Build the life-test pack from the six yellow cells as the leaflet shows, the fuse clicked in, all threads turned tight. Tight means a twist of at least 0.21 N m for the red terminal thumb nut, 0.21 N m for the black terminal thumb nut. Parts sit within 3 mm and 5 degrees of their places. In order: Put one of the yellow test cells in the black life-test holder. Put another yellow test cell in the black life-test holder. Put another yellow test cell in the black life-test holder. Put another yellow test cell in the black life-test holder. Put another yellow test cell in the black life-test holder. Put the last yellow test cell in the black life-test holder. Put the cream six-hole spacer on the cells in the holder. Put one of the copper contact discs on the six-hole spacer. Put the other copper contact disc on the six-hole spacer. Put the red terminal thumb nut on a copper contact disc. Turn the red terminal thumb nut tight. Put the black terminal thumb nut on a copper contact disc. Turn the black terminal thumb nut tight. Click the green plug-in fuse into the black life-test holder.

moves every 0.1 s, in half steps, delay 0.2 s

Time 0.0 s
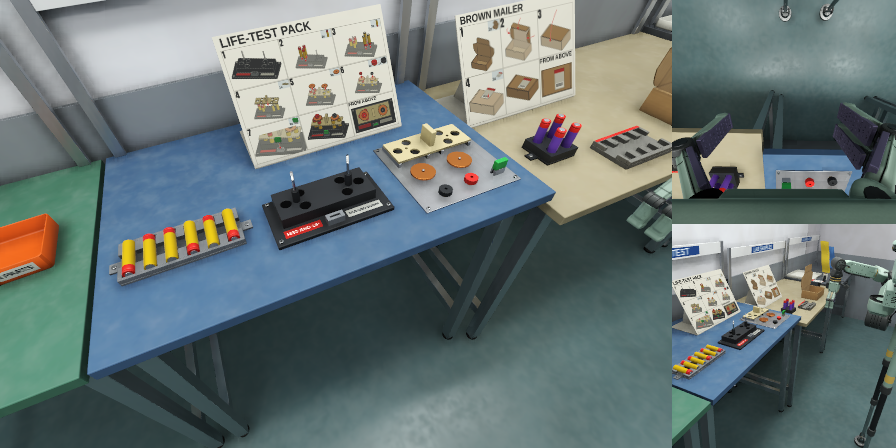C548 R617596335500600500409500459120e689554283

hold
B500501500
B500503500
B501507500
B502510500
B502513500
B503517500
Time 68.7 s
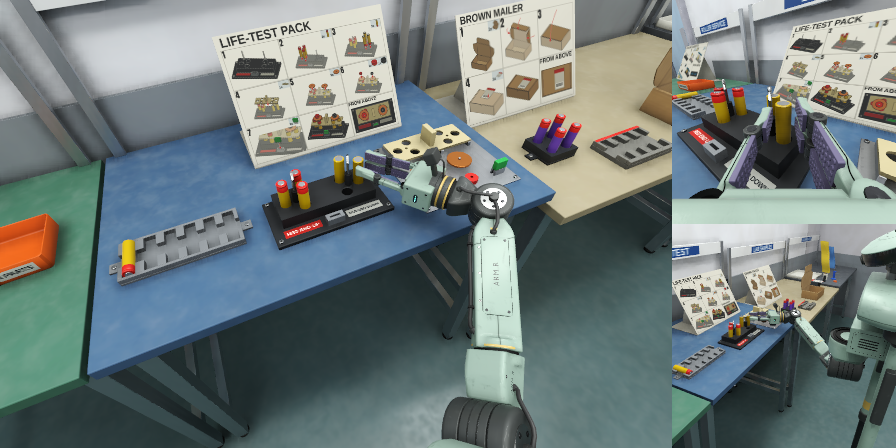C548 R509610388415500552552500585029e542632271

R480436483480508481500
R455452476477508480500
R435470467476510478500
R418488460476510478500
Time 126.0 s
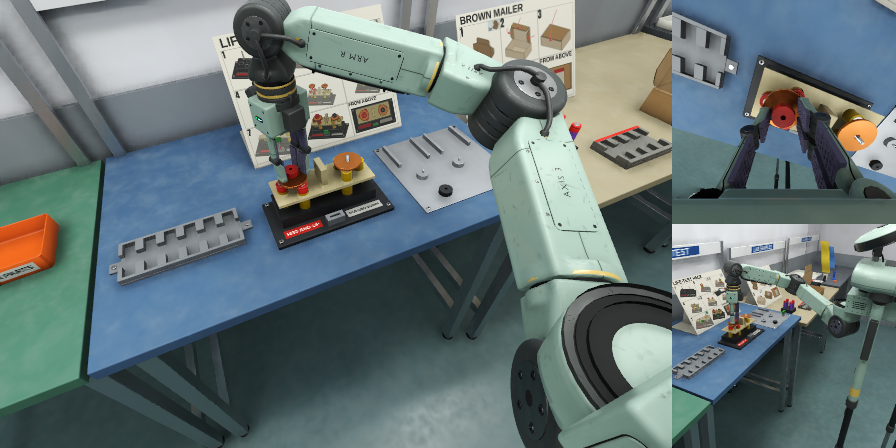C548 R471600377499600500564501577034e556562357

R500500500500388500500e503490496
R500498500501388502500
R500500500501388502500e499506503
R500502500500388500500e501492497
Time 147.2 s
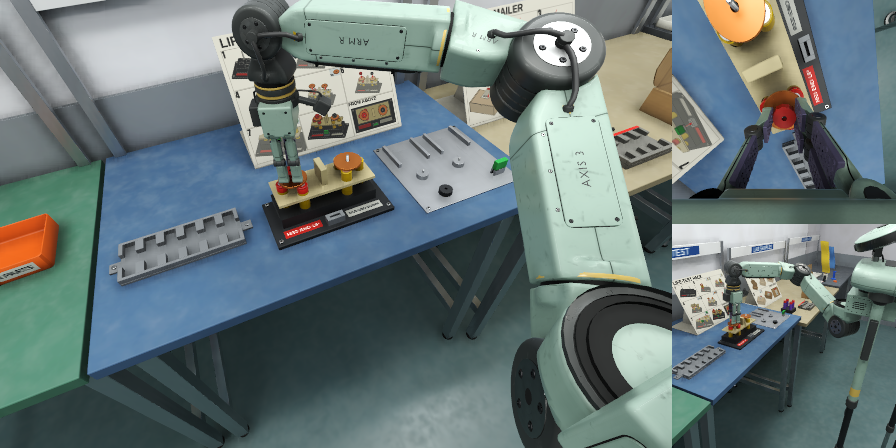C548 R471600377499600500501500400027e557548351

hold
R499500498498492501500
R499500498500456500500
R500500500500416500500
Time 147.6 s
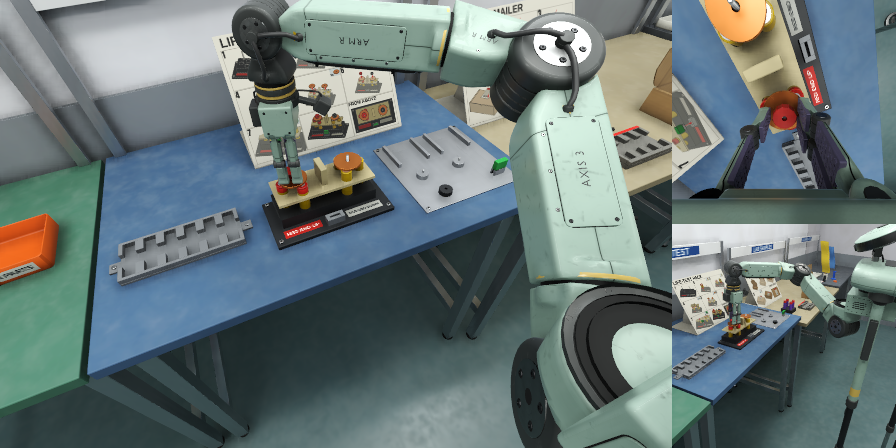C548 R471600377499600500501501400034e557548351

R500500500500396500500
R500500500500392500500
R500500500500392500500
R500500500500390500500
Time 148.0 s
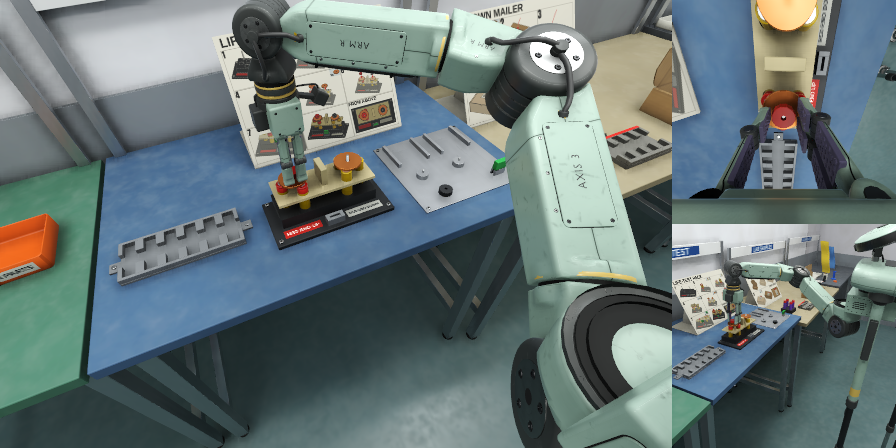C548 R471600377499600500551500414034e557551353

R501500502502392499500
R500500500500392500500
R500500500500394500500
R500502500500390500500
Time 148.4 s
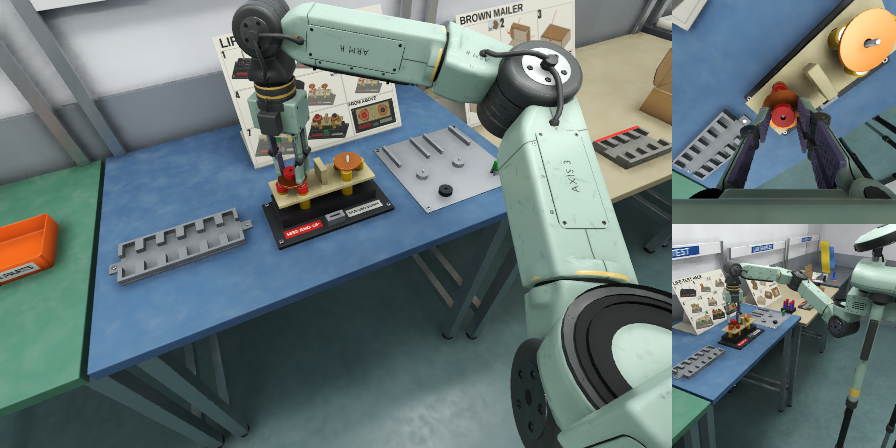C548 R471600377500600500595500469034e557557355

R500500500501390502500
R500500500500392500500
R500500500500392500500e500500500
R499500498500392500500
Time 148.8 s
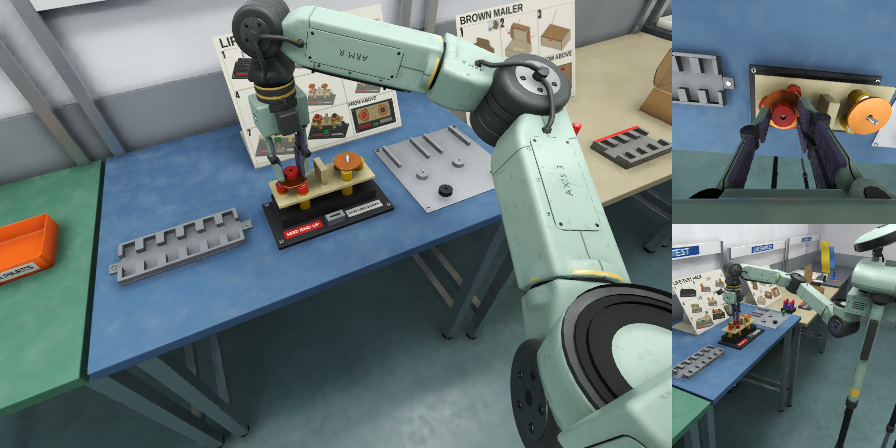C548 R471600377499600500583501556034e556561357

R500500500500390500500
R500502500500392500500e500500500
R500500500500390500500e503490496
R500498500501392502500
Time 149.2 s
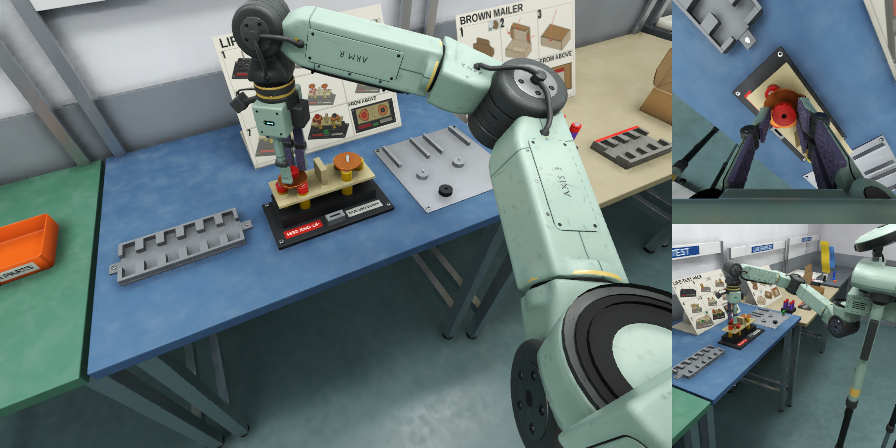C548 R471600377500600500528500596034e556563357

R500500500500392500500
R500502500500390500500e499492498
R500500500500392500500
R500498500500390500500
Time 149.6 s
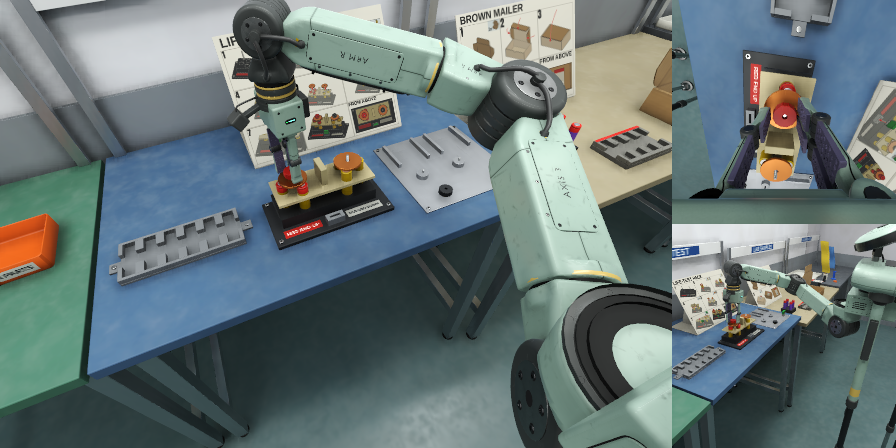C548 R471600377499600500449500586034e556563357

R500500500500392500500e500500500
R500500500500394500500e503488496
R500498500500392500500
R500500500500392500500
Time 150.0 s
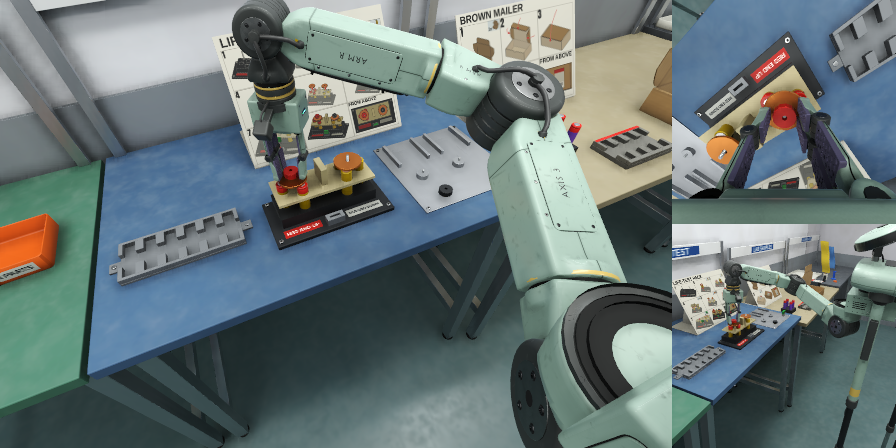C548 R471600377500600500402500522034e556562357

R500502500500392500500e501492497
R500500500500400500500
R500498500500436500500
R498502501500476500500
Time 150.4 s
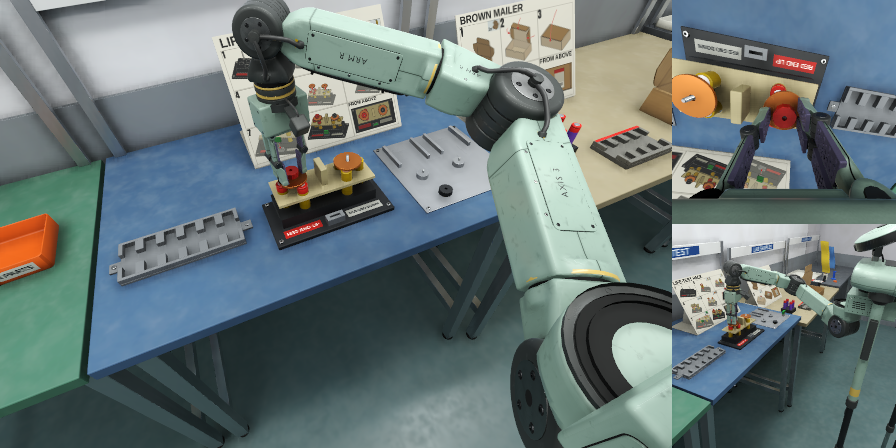C548 R471600377500600500422500437034e556562357

hold
R500500500500500500486
hold
R500502500
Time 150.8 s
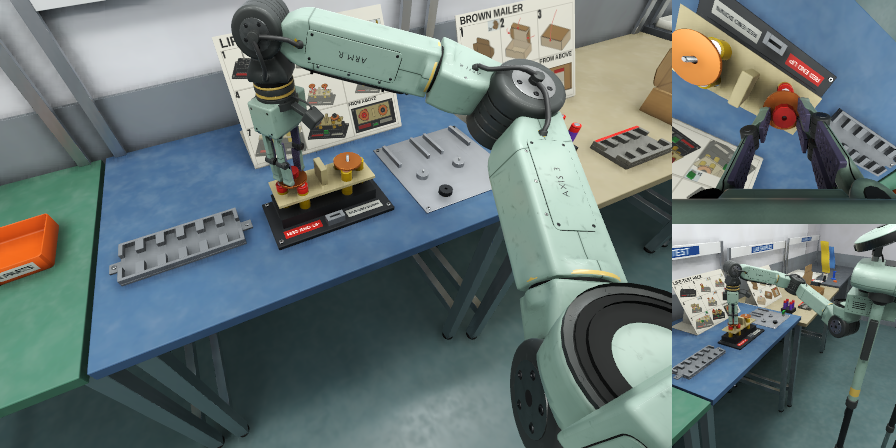C548 R470600377500600500444500417034e556562357

hold
hold
hold
hold
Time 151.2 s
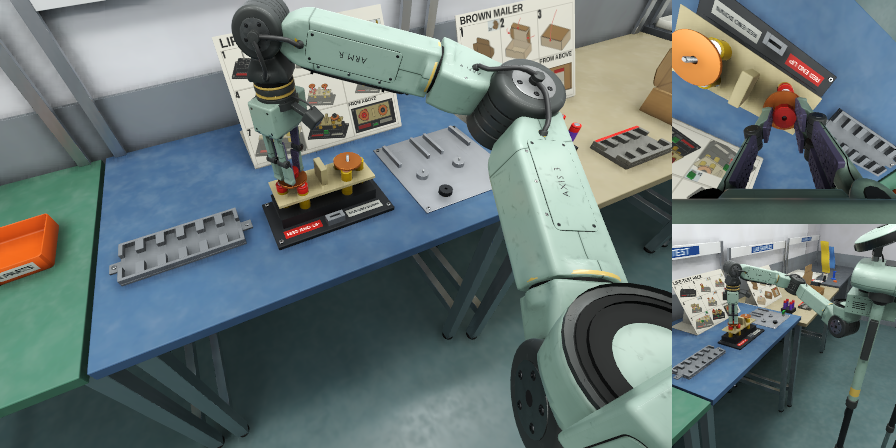C548 R471600377500600500444500417028e556562357

R500502500500500500490
R500502500500508500500
R500502500500544500500
R500502500500584500500e505478493
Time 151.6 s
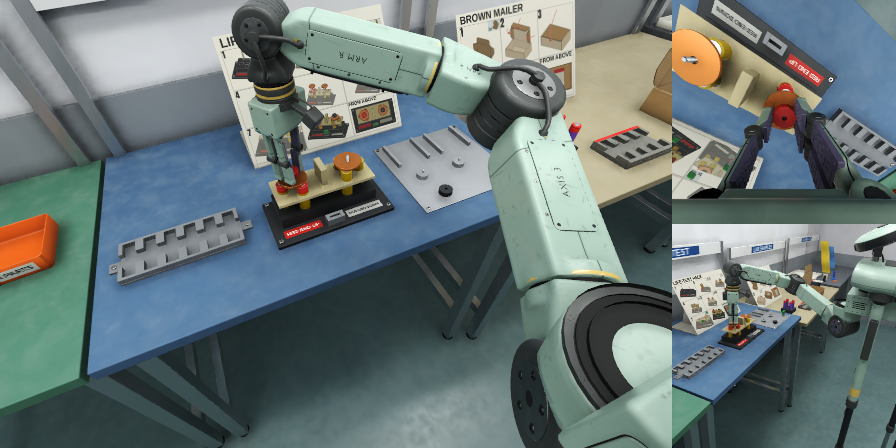C548 R471600377500600500444500417027e556562357

R500502500500604500500
R500502500500606500500
R500500500500606500500
R500500500500610500500
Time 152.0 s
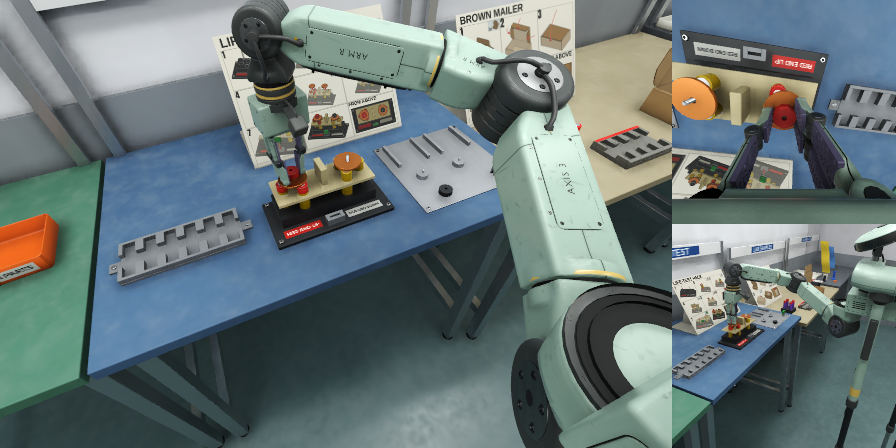C548 R471600377500600500410500457027e556559356

R501500502500608500500
R501500502500604500500
R501500502500606500500e501494497
R501500502500610500500
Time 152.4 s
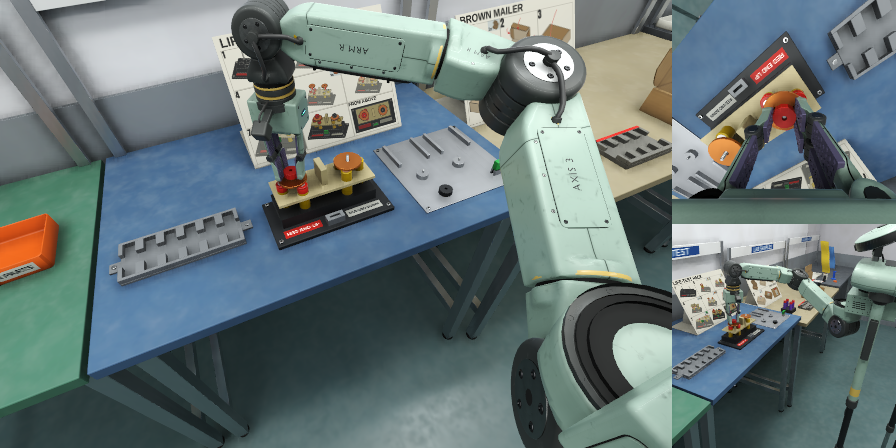C548 R470600377500600500406500534027e557554354

R501500502500610500500e501494497
R503500501499606498500e499506503
R503500501499606498500
R503500501499608498500e500502500
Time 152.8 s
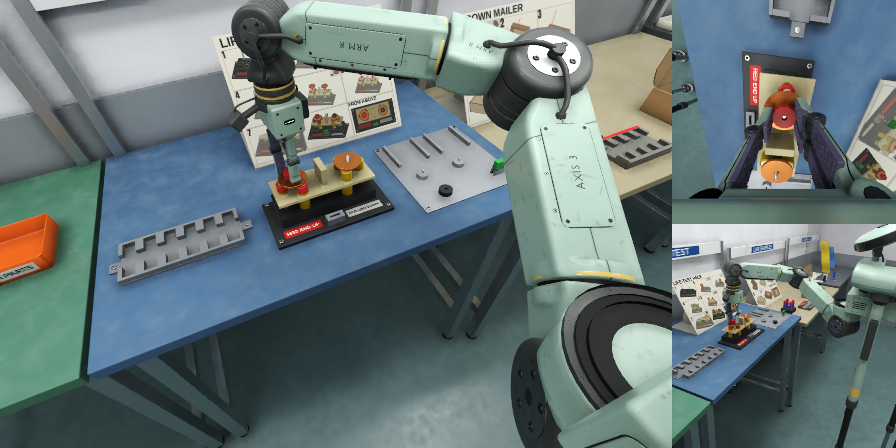C548 R470600377499600500450500587027e557552353

R503500501499608498500e499506503
R503500501499606498500
R503500501500606500500e501502502
R503500501500608500500
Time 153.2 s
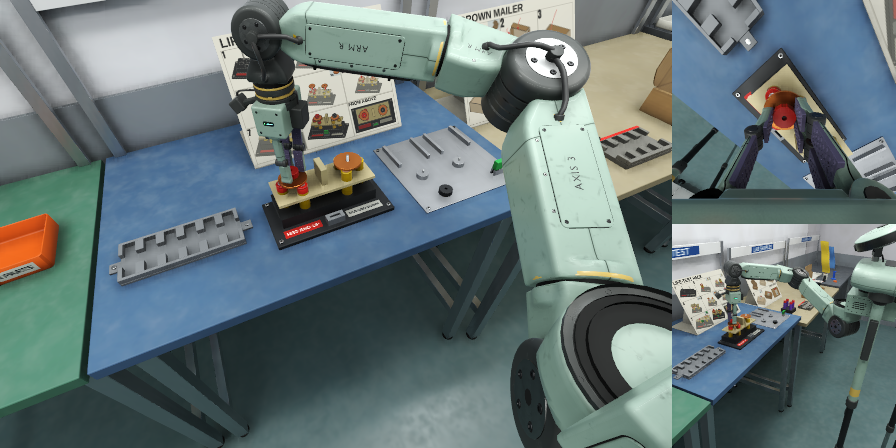C548 R470600377499600500527500596027e557553353

R503500501497608499500e501496497
R503500501499610498500e501506502
R503500501499608498500
R503500501500608500500e502500499
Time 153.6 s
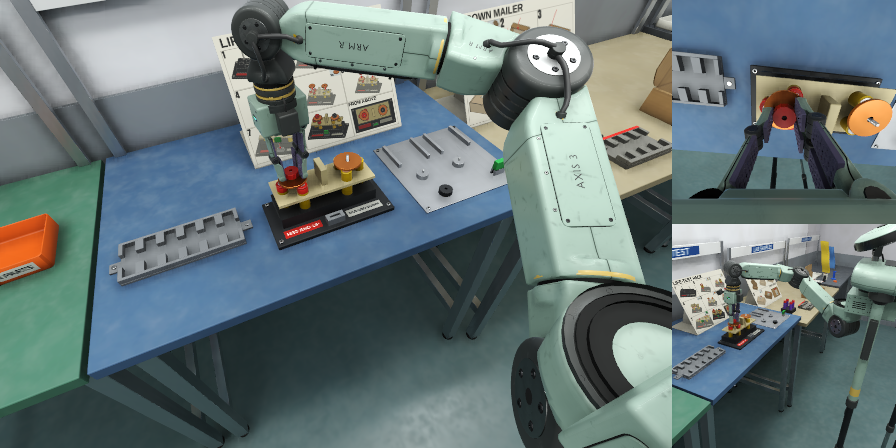C548 R470600377499600500592501539027e557552353

R502500499500610500500e501504502
R502500499499612498500
R502500499499610498500e500502500
R502500499499604498500
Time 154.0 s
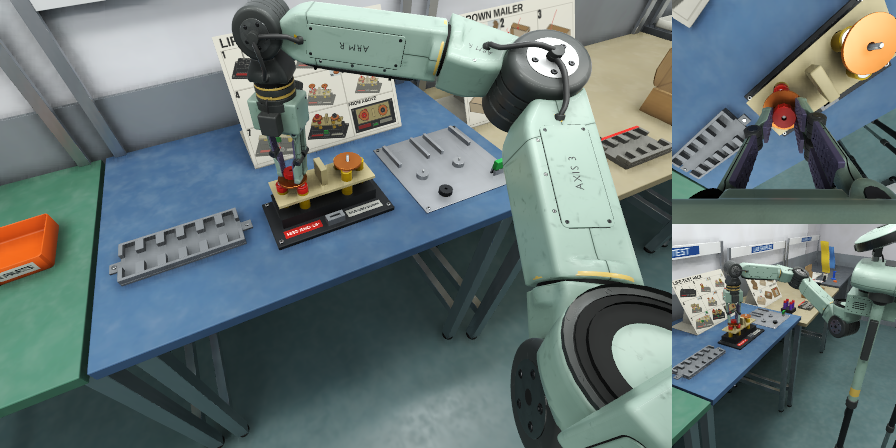C548 R470600377499600500593501462027e557553353

R502500499500572500500e502498499
R502500499500538500500
hold
hold
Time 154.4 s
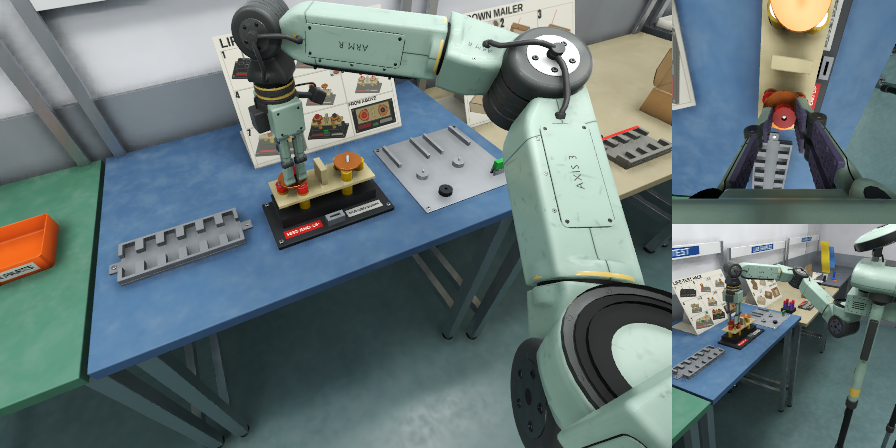C548 R470600377500600500548501412028e557552353

hold
R502500499500502500510
R502500499500502500507
hold
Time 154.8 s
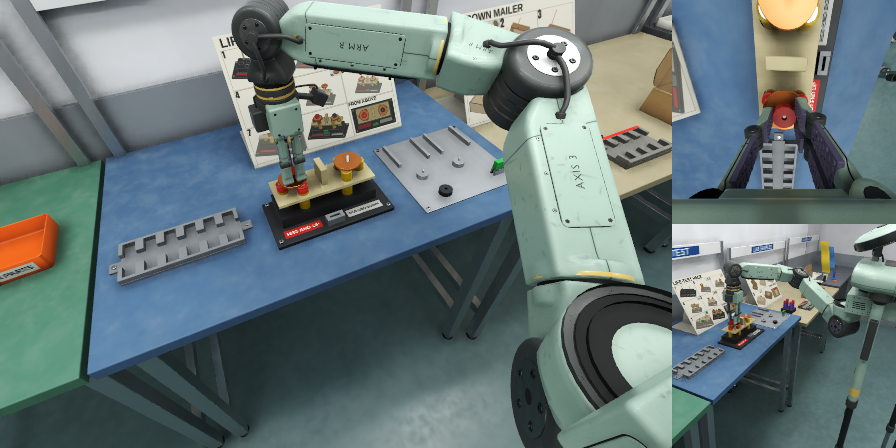C548 R470600377499600500543500409027e557552353

hold
hold
hold
hold
R503482501500498500500
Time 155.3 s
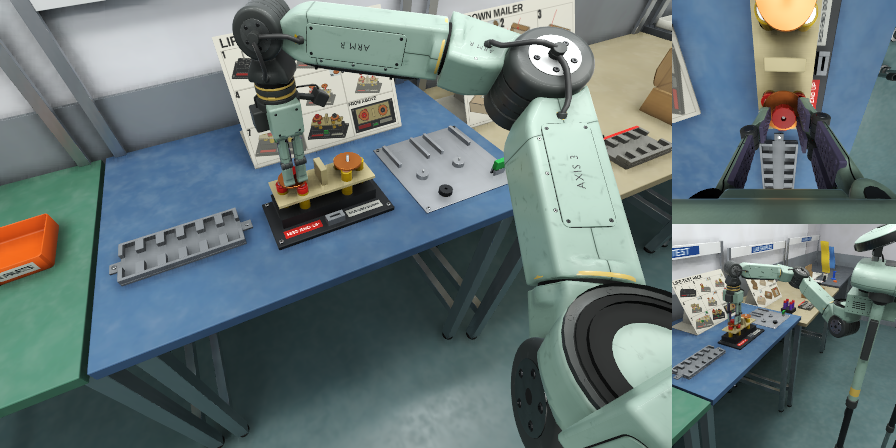C548 R471600377499600500542500409034e557552353

R509466500500496500505
R526460503500494500500
R545462505500490500500
R566474508500488500500
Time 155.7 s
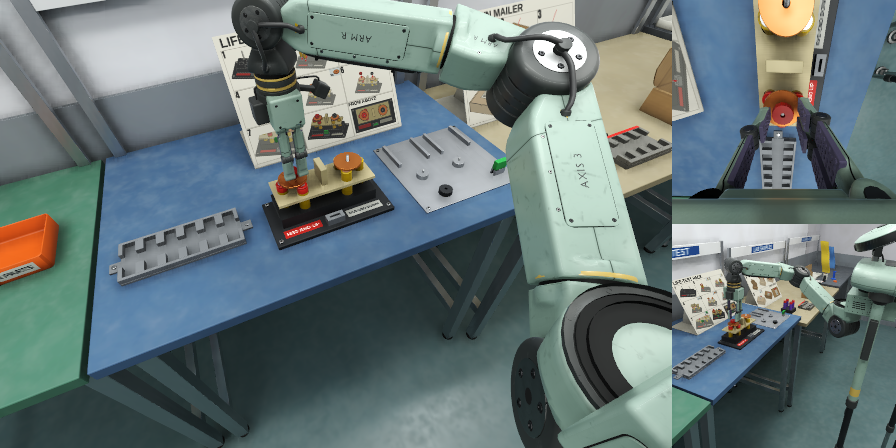C548 R472596377499600500544501410036e558550352

R583486510499484498500
R597494512499482498500
R602498512497482499500
R602504512498484501500e583520483
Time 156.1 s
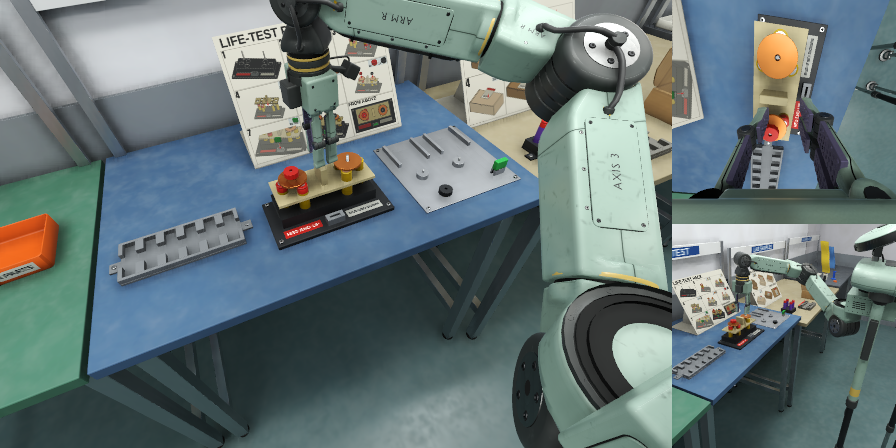C548 R487591379500600500553500415039e569548350

R602512512500484500500e583524479
R597522512499484498500e578528477
R592532510499482498500
R590544511499482498500
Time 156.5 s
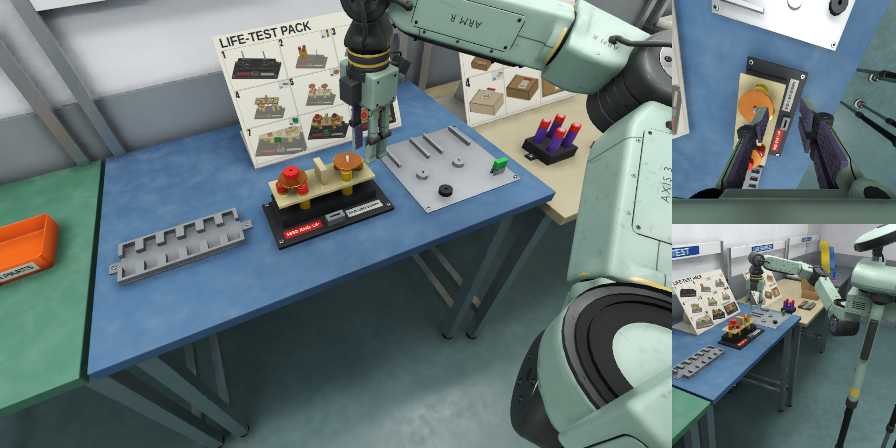C548 R510592382499600500563501422039e588552345

R588550510499484498500
R588554510499484498500
R587554509499484498500
R585552509500484500500
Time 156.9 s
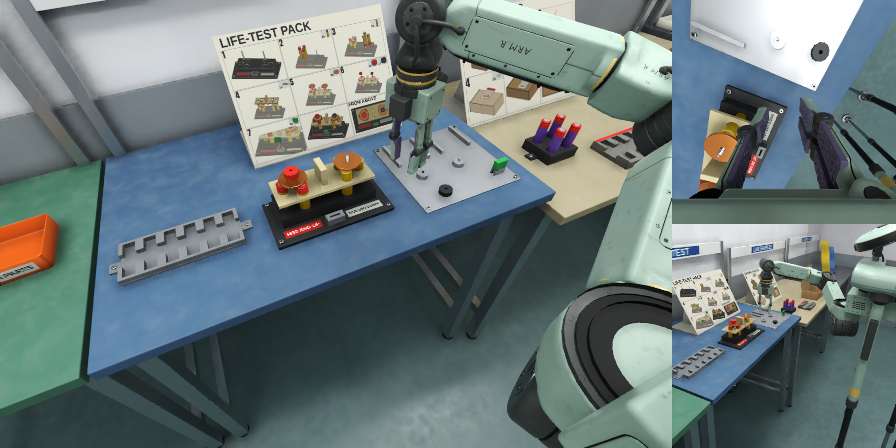C548 R527600384500600500571500430039e603559340

R576548509500484500500e549524463
R564540508499488498500e536502464
R547528506499492498500e524496472
R526514503
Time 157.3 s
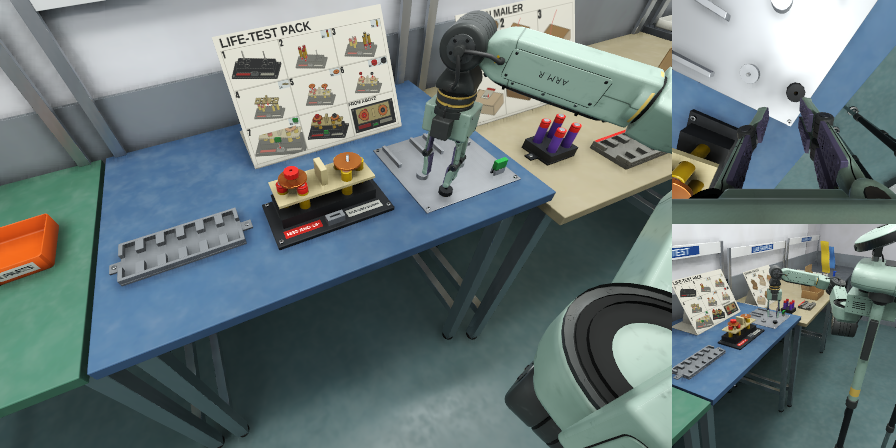C548 R546613386500600500580500440039e616567332

R509506500500498500500
hold
hold
hold
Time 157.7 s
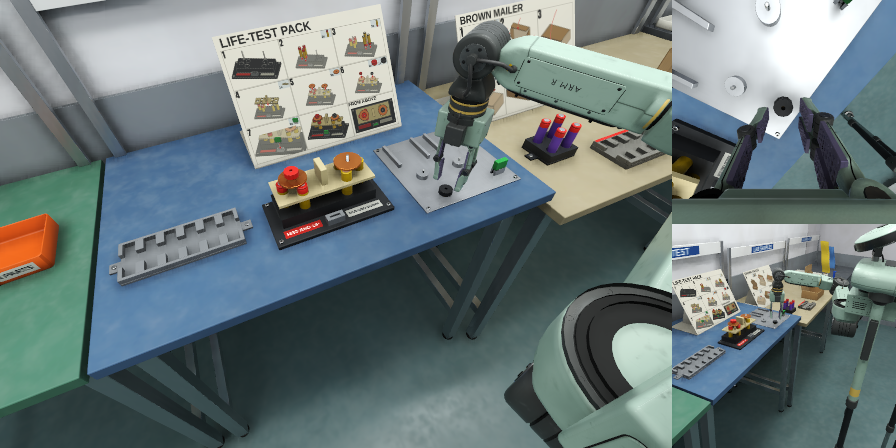C548 R551616386500600499582500442039e619567328

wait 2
R500510500
R498522501502500499500
R498528501
R498530501
R500526500
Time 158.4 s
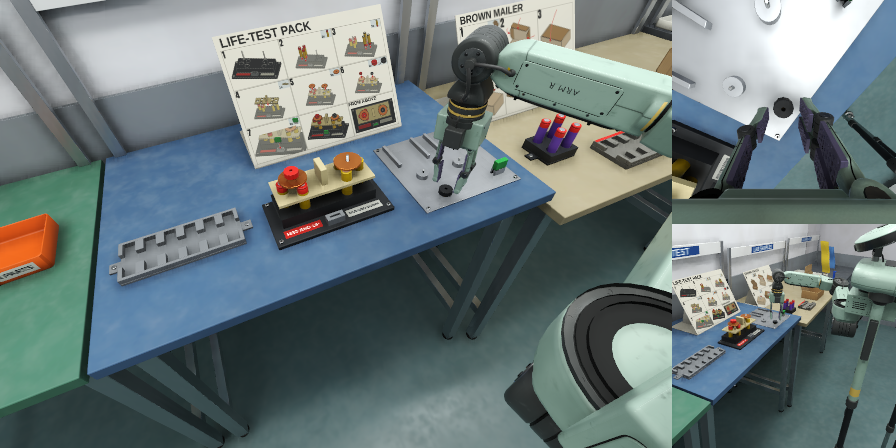C548 R551617386500600500582500442039e619568328

R500520500
hold
hold
R500500500500500500481
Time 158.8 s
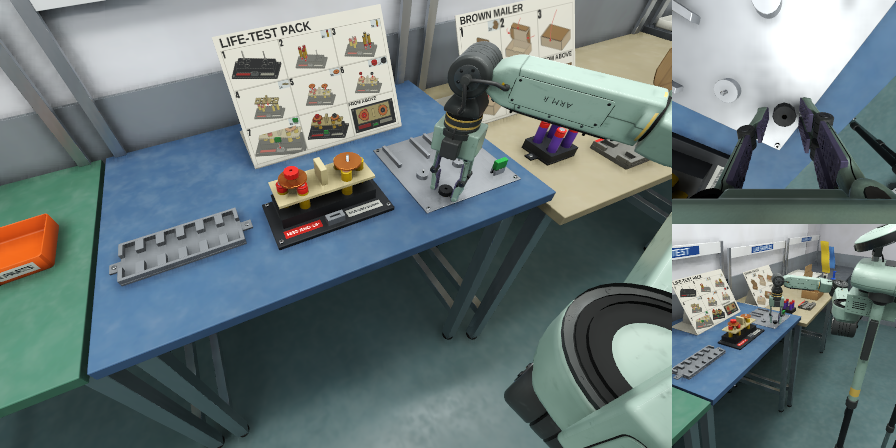C548 R551623386500600500582500442039e620570328

hold
hold
hold
hold
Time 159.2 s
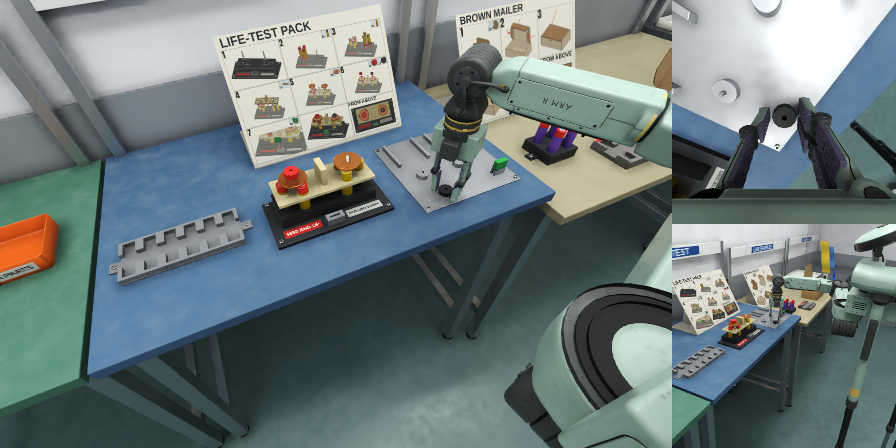C548 R551624386500600500582500442033e620570328

hold
hold
R500500500500500500490
hold
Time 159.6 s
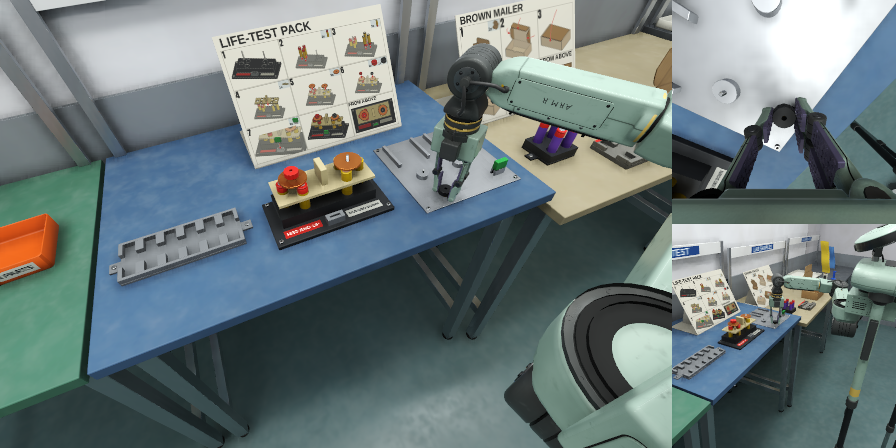C548 R551624386500600500582500442027e620570328

hold
hold
hold
R494486501500496500500
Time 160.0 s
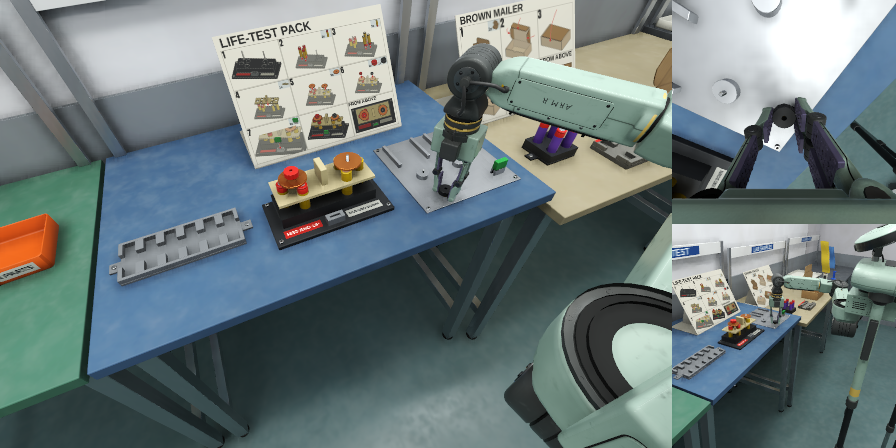C548 R551624386500600500582500442027e620570328

R487472502500492500500
R474460502500484500500
R462456501500476500500
R450452502500470500500
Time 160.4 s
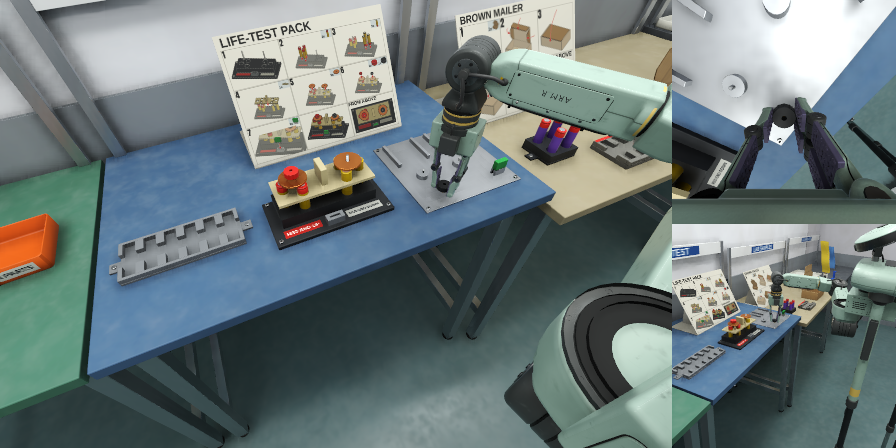C548 R550621387500600500583500445027e619569329

R444450503500464500500
R441450502500462500500
R439450503500462500500
R437454504500462500500
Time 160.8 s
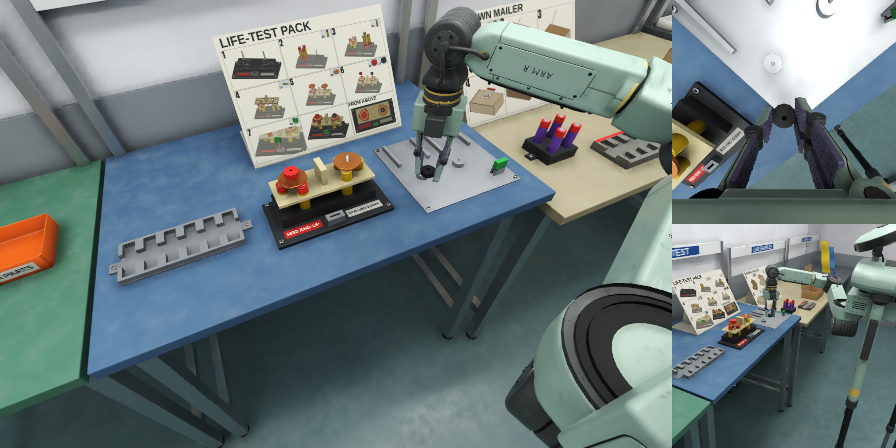C548 R538609387500600500595500468027e612564335

R435458503500460500500
R432464502500462500500
R428470504501462502500
R427478505501462502500
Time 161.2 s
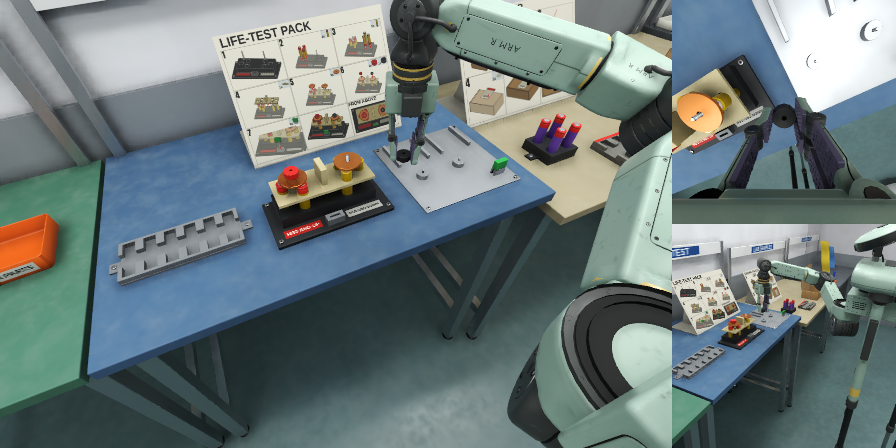C548 R524600388501600500600499496027e601560342

R426484503500462500500
R426486503500462500500
R435486503500462500500
R450488502501462502500
